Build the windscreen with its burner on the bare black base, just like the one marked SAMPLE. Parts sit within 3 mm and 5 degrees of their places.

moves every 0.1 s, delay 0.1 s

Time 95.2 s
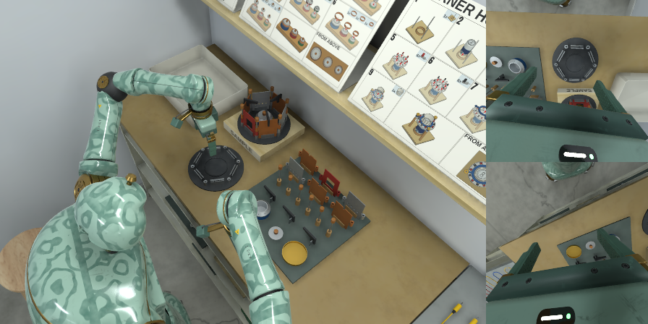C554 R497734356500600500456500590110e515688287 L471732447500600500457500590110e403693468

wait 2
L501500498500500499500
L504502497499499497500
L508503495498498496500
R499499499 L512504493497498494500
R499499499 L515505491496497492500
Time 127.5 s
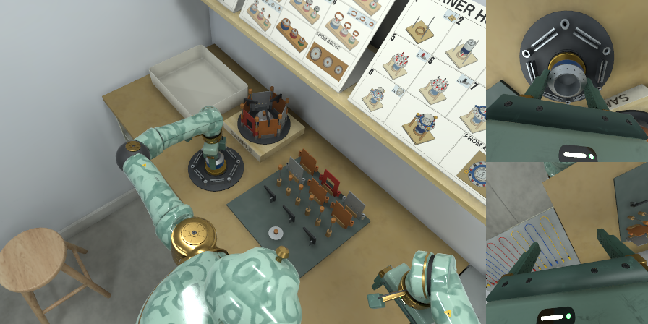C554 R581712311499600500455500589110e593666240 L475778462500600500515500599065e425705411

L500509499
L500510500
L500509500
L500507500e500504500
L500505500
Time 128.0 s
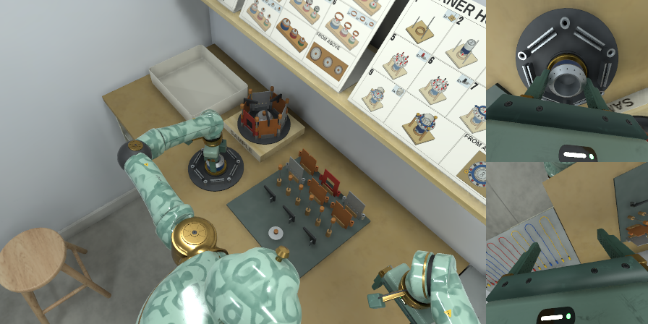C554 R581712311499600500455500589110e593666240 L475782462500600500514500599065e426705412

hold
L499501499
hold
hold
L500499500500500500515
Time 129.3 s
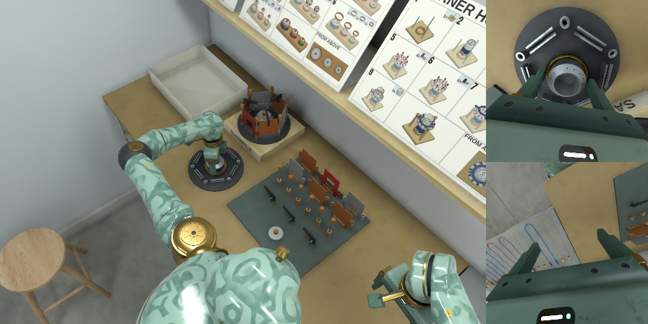C554 R581712311499600500455500589110e593666240 L475783462500600500514500599080e426706412

L501477498
L503475495500501500500
L508478489500503500500
L514484481500504500493
L521490472500506500500
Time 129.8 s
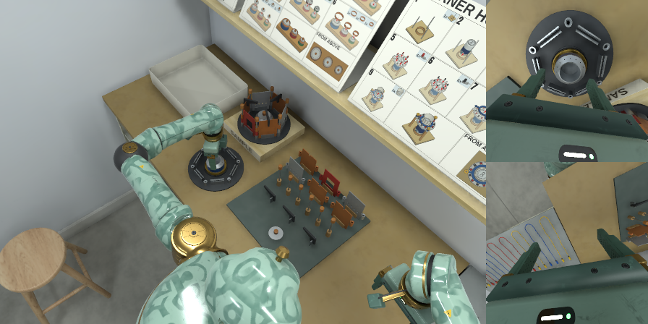C554 R581712311499600499455500589110e593666240 L477772459501600500516499599080e424705410

L527494465499508500489e501501501
L530496461499509500500e504502503
L532498459499509500490e506502505
L532500457499509500500
L533499457499509500489
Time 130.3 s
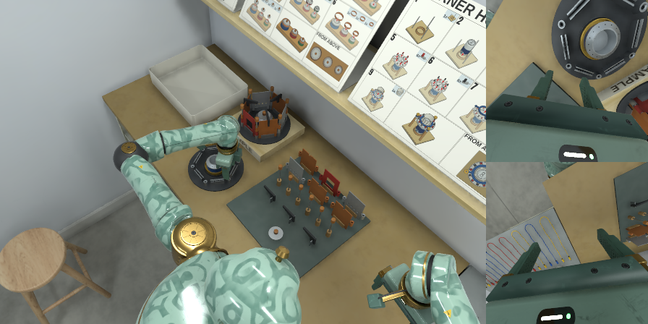C554 R581712311499600499455500589110e593666240 L490769441500600500530500596052e425705411

L532500457499509500500
L532500458500509500500
L532499458500509500500
L532499458499509499500
L532499458499509499500
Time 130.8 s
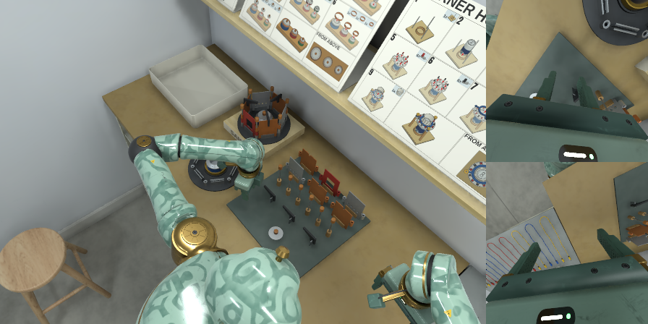C554 R581712311499600499455500589110e593666240 L507769419500600501545500589041e435705417

L532500458499509500500
L531501460499509500500
L528504464500508500500e542505512
L521508471500507500500
L515512480500505500500
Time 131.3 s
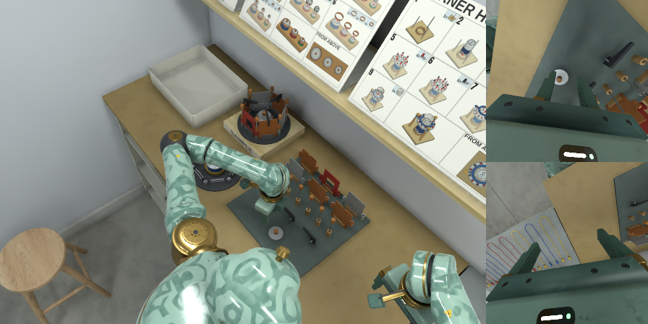C554 R581712311499600499455500589110e593666240 L523770398500600500558500581041e455709425

L508516488
L503516495
L500510498
L500503500
hold
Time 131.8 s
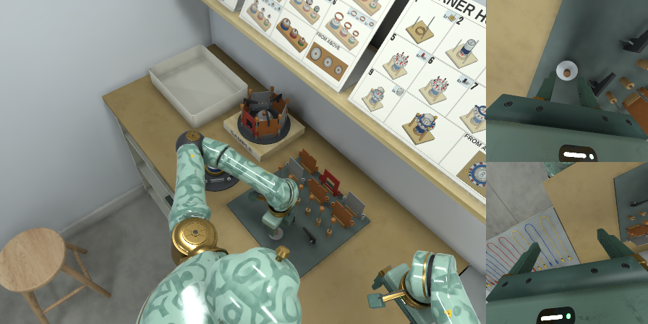C554 R581712311499600499455500589110e593666240 L527777392500600500562500579041e463712426

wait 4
L499499500
hold
hold
hold
L500505500
L499511499
L499515499
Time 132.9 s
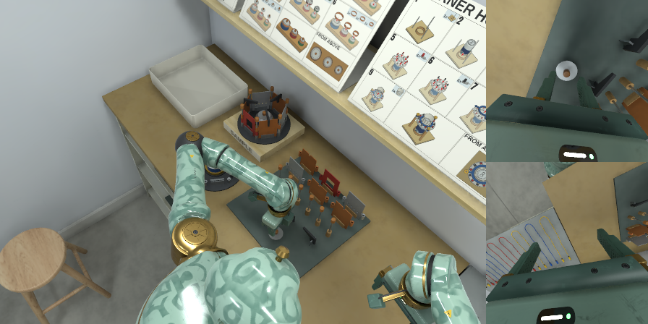C554 R581712311499600500455500589110e593666240 L527777392500600500562500579041e463712426

L500515500
L500511500
L500507500
hold
hold
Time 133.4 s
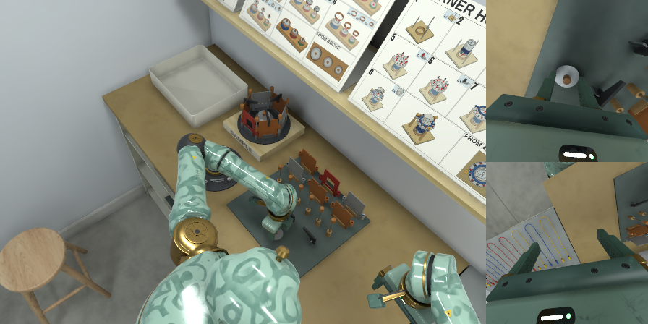C554 R581712311499600500455500589110e593666240 L527784392500600499562501579041e464714426

L499499500500500499500
L499499500500500499460
L500500499
L500500499
hold
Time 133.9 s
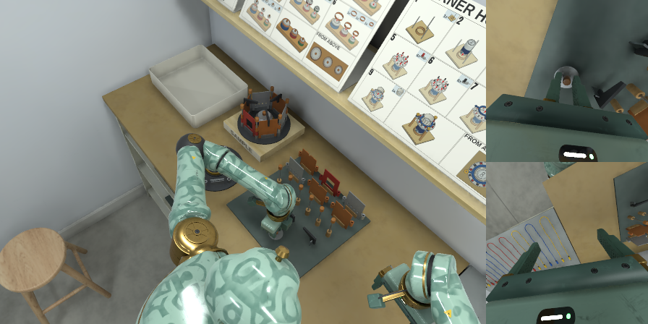C554 R581712311499600500455500589110e593666240 L527784392501600500562500579014e463714426

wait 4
L500499500
L500497500
L499491501
L498486502
L493482508
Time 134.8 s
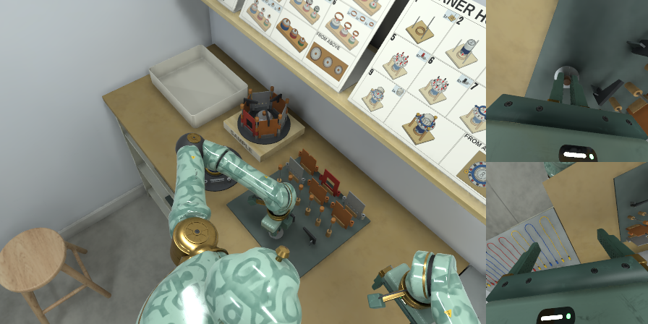C554 R581712311499600500455500589110e593666240 L527782392501600499562500579013e463714426

L487480516
L479480527
L472482535
L469485539
L468487540
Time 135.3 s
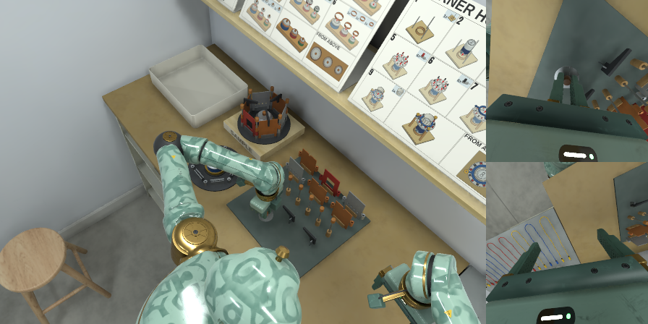C554 R581712311499600500455500589110e593666240 L517772405501600499562500579013e449708423

L468489542
L468490542e469495484
L467492542e472499484
L467492542
L467493542
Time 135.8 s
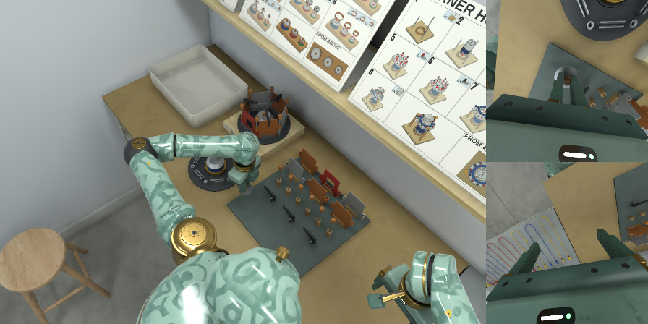C554 R581712311499600500455500589110e593666240 L501767427501600499562500579013e430705414

L467494542
L467494542
L468494542
L469497540e496503497
L471501537e501505501
